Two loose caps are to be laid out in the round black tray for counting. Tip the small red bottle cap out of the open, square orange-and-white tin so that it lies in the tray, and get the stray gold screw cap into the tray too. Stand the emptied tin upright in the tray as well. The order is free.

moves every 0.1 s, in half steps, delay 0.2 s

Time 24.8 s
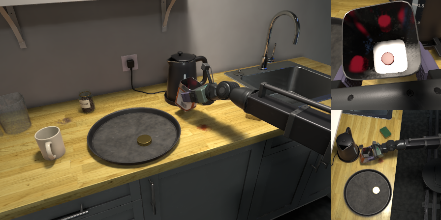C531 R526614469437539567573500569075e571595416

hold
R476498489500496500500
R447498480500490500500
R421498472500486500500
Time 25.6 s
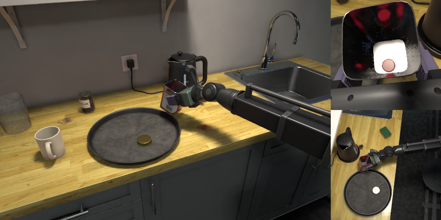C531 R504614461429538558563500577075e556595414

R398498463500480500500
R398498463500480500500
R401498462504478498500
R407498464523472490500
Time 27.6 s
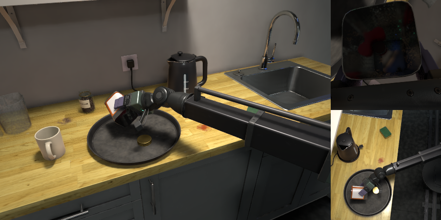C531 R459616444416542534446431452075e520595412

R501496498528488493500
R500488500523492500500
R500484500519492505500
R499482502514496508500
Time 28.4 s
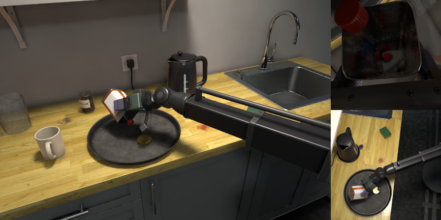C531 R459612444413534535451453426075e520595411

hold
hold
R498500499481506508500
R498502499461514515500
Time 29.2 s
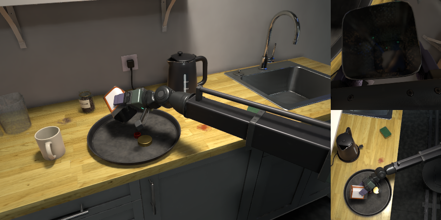C531 R459611444412532536453425454075e521595411

R500506500417532530500
R500506500418534528500
R501506498418534528500
R502506501418534528500
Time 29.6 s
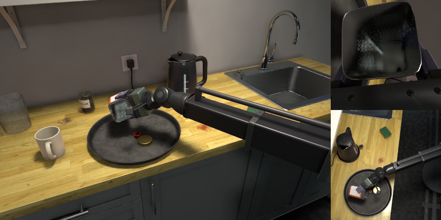C531 R458613444414536535472408528075e520595412

R502506501418536528500
R500506500418538528500
R500508500421538525500
R500514500426536522500
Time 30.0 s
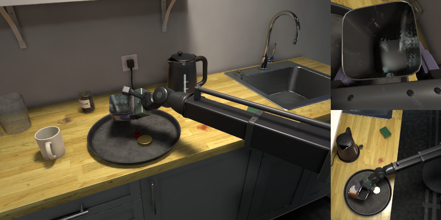C531 R459615445415540534501435576075e520595412

R501518498438532513500
R501522498448526506500
R503524500461520498500
R503526500473514492500
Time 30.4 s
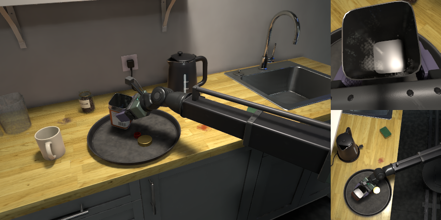C531 R459619445419549533531488594075e518595413

R501520498484508491500
R501514498493502492500
R500508500496500495500
hold
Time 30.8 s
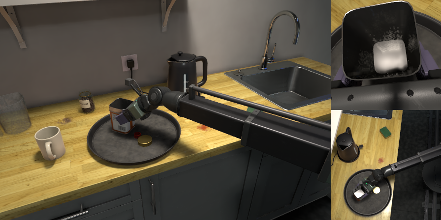C531 R459623444424558531537499593075e516595414

hold
R500500500500500500519
hold
hold
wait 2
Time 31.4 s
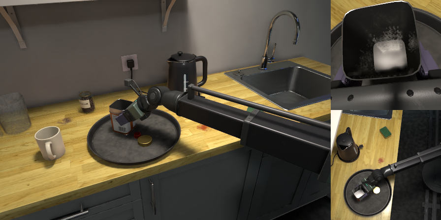C531 R459624445425559530537500593075e515595414

hold
R503500500
R512498494
R526496489500500503500
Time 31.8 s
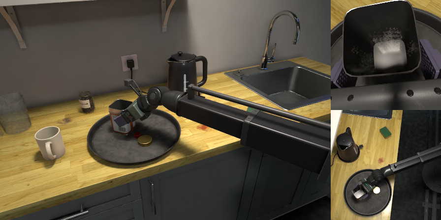C531 R459624444425559530537500593094e515595414

R546492482501500506500
R562490474502500507500
R573488470504500508500
R576486470504500508500
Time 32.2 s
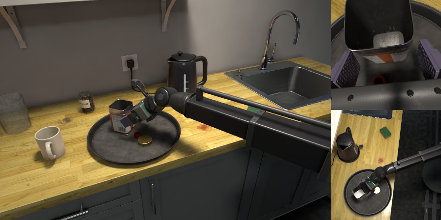C531 R467623441424557531537500593094e521595412

R570486470503500510500
R561486473504500508500
R543490483504500505500
R527496491502500504500
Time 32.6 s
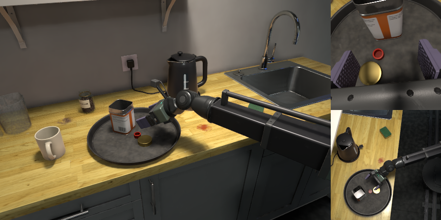C531 R483620435420551532537500593094e538595404

R511498496
hold
hold
hold
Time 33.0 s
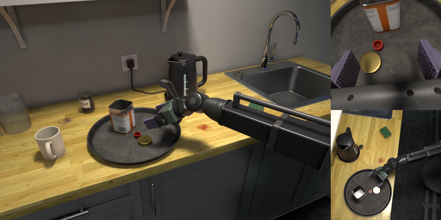C531 R488619433419548533537500593094e546595400

hold
hold
hold
hold
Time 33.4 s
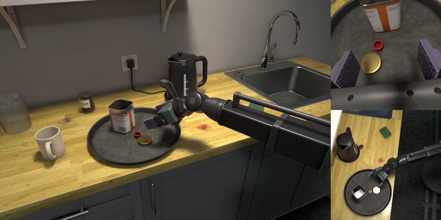C531 R488619433419548533537500593094e546595400

hold
hold
hold
hold
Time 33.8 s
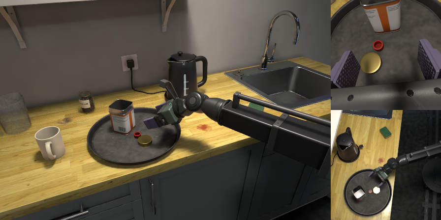C531 R488619433419548533537500593094e546595400

done
